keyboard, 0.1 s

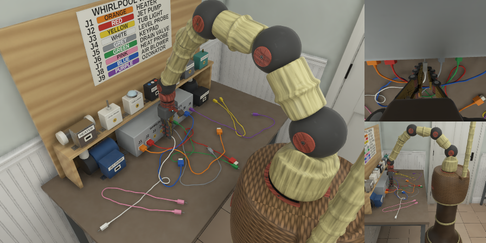R -71 875 963, 0 100 -1, 62 1 79, 11. Base. Camera 1777, 0 64 77, 100 1 0

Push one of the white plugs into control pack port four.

> a1 w1 x11
